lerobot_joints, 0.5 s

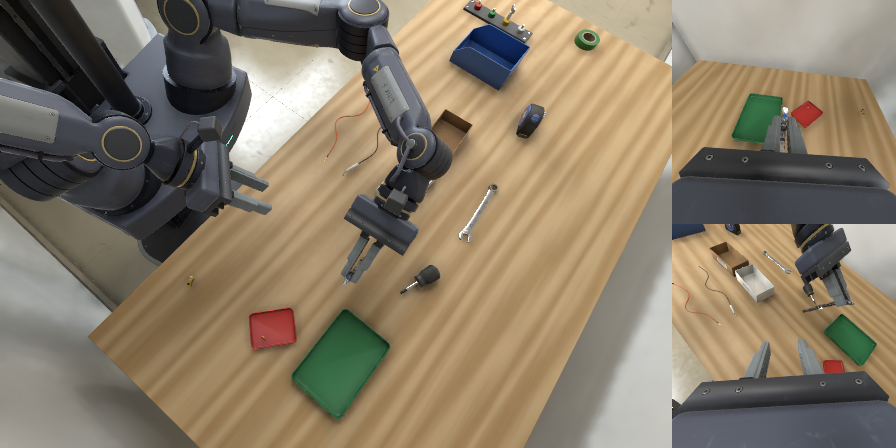R joints 37 -4 60 140 111 -9 -140, 384 -88 208, 64 32 -70, 61 -77 21, 40. L joints 14 82 76 62 139 -60 -62, 577 -125 171, -10 -85 -52, -99 13 -2, 9. Torso joints 486. Camera 593 -285 772, -12 35 -93, 89 45 5
{"right_j1.pos": 37.4, "right_j2.pos": -4.0, "right_j3.pos": 60.4, "right_j4.pos": 140.1, "right_j5.pos": 110.7, "right_j6.pos": -8.9, "right_j7.pos": -140.5, "right_grip.pos": 36, "left_j1.pos": 13.5, "left_j2.pos": 81.7, "left_j3.pos": 75.6, "left_j4.pos": 62.5, "left_j5.pos": 138.9, "left_j6.pos": -60.1, "left_j7.pos": -62.1, "left_grip.pos": 8, "t1.pos": 486.0}

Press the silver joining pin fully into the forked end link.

{"right_j1.pos": 37.4, "right_j2.pos": -3.9, "right_j3.pos": 60.5, "right_j4.pos": 140.0, "right_j5.pos": 110.6, "right_j6.pos": -9.0, "right_j7.pos": -140.4, "right_grip.pos": 36, "left_j1.pos": 1.0, "left_j2.pos": 87.3, "left_j3.pos": 73.4, "left_j4.pos": 54.4, "left_j5.pos": 135.2, "left_j6.pos": -44.0, "left_j7.pos": -52.9, "left_grip.pos": 0, "t1.pos": 486.0}
